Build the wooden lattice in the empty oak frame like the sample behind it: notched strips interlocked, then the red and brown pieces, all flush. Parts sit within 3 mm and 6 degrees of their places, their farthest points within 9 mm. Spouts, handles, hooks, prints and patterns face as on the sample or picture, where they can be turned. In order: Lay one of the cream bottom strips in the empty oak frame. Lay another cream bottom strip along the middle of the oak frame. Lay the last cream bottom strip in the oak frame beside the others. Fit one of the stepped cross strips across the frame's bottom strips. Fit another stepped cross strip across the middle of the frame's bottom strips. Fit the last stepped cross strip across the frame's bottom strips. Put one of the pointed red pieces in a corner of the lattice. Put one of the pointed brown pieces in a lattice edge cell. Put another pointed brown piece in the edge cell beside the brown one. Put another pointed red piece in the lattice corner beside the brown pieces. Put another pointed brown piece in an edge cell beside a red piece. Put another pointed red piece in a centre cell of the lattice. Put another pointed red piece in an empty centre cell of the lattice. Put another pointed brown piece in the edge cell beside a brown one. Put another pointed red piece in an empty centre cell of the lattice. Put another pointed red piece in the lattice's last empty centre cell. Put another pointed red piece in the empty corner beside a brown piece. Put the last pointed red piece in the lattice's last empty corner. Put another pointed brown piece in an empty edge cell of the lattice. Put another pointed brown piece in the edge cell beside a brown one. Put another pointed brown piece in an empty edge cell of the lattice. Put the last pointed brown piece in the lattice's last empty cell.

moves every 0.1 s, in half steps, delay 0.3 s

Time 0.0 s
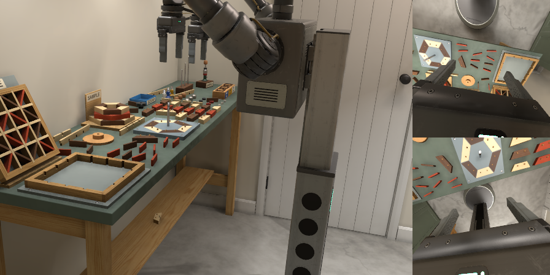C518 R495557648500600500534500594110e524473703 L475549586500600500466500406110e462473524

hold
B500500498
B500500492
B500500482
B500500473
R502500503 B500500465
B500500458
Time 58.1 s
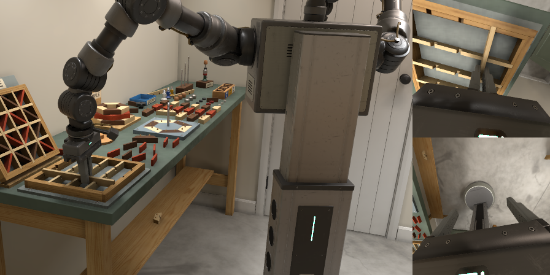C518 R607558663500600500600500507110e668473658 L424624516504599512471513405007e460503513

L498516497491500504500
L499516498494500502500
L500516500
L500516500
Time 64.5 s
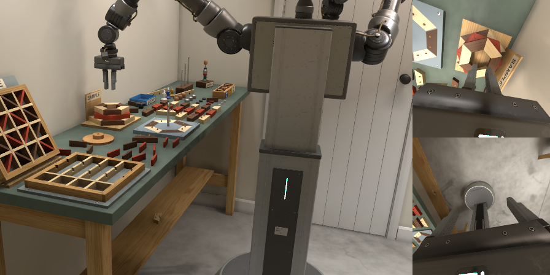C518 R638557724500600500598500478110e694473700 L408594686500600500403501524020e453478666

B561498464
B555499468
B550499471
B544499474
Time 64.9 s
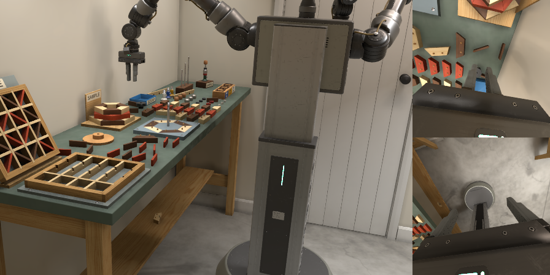C518 R656558746500600500594500466110e709473715 L423594736500600500406500535020e465478711

B537499477
B530500483
R498498497 L498500494 B522500488
B514500491
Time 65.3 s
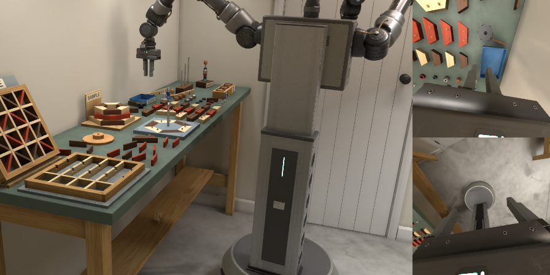C518 R670558760500600500591500459110e721473726 L438594769500600499410500543020e478478743

hold
R497498495
hold
hold
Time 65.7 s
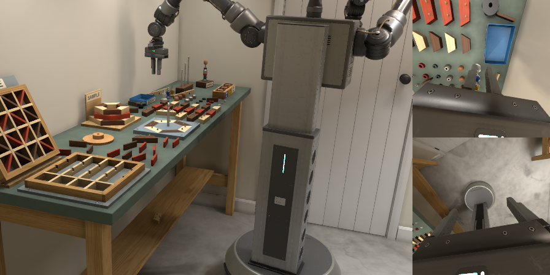C518 R676558766500600500590500456110e727473731 L444594782500600499411500546020e484478757

hold
hold
hold
hold
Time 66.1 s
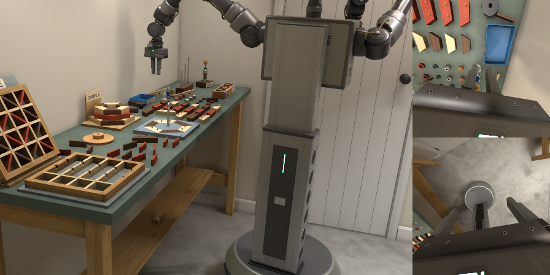C518 R675557765500600500590500456110e727473730 L444594781500600500411500546020e484478758

hold
hold
hold
L502500532503500505500
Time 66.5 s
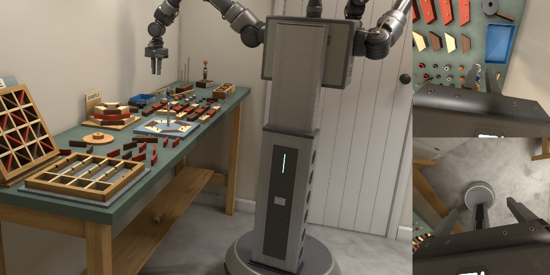C518 R676557765500600500590500456110e727473730 L444594782500600500411500546020e484478758

L501500568505500511500
L502500599507500515500
L502500610509500518500
L504500617510500520500
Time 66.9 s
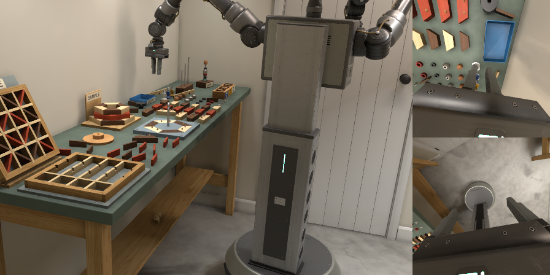C518 R676557765500600500590500456110e727473730 L444594786498600501411498546020e485478758

L502500618510500520500
L501512609511500517500
L501528594510500515500e502536558
L501558561
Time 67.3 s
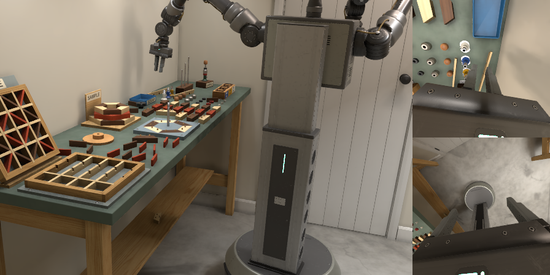C518 R676557765500600500590500456110e727473730 L444594808486599507412484545020e486480767

L498580530
L492592510
L484588505501500502500
L486568504
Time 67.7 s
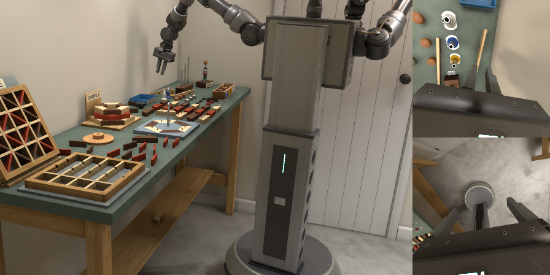C518 R676557765500600500590500456110e727473730 L444602825478597511414475544020e486487779

L492542505
L497518502
L500506500
hold
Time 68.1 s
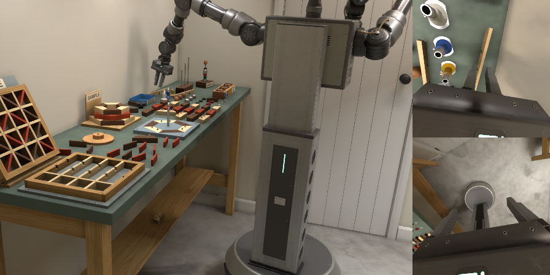C518 R675557765500600500590500456110e727473730 L441618826477597511414474544020e480501783

hold
hold
hold
L498506501
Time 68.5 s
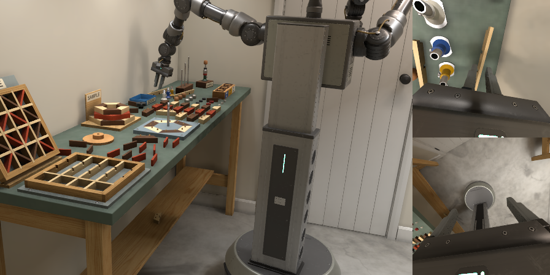C518 R676557765500600500590500456110e727473730 L441620826477597512414474544020e479504784

L496516500
L492530503
L491538504
L491534504
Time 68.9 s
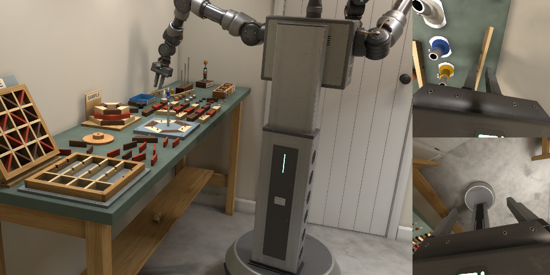C518 R676557765500600500590500456110e727473730 L441621826477597512414474544020e479504784

L492524503
L496512500
hold
hold
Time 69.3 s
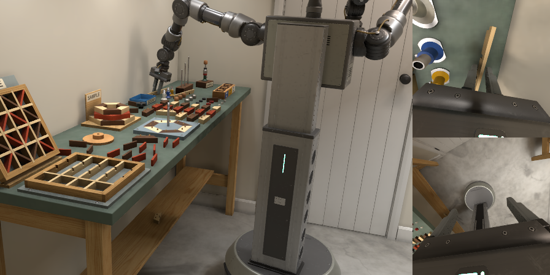C518 R675557765500600500590500456110e727473730 L439627827477597512414474544020e477510785

L502498499500500500480
hold
L500500500
hold
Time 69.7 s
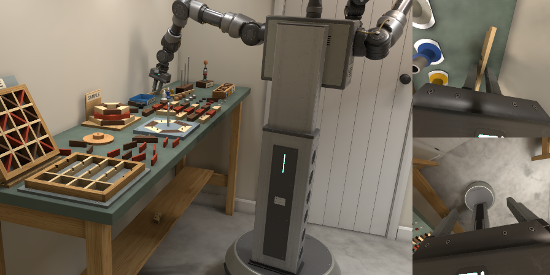C518 R676557765500600500590500456110e727473730 L439628827477597512414474544020e477512785

L502494499
L508470497
L513442494
L516418492e523424488
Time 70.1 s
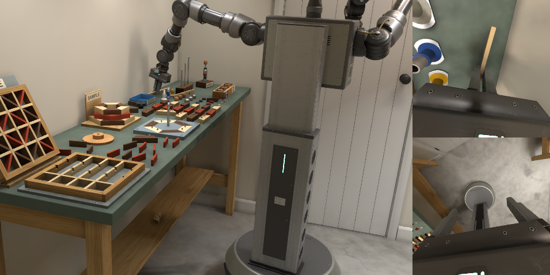C518 R676557765500600500590500456110e727473730 L439628827477597512414474544007e477512785

L513404491e529418486
L508394495
L504394495
L505404485501494497500
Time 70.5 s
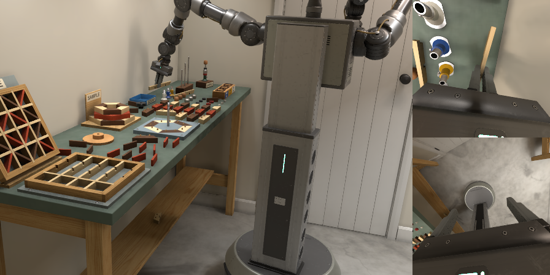C518 R675557765500600500590500456110e727473730 L441616826477596512414474544007e480502783

L509424473500488496500
L514452460500478493500
L519478452499468491500
L524494444500462488500
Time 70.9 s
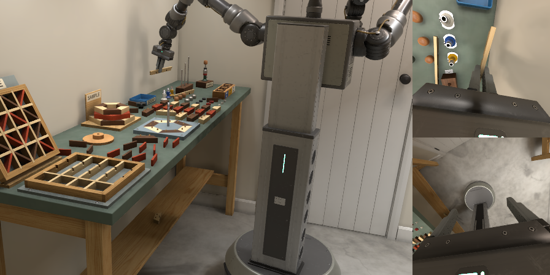C518 R676557765500600500590500456110e727473730 L442596824477597512413474542007e486486778

L525500439500462488500e498482468
L524500437500462488500
L525500436500462488500
L525500436500462488500
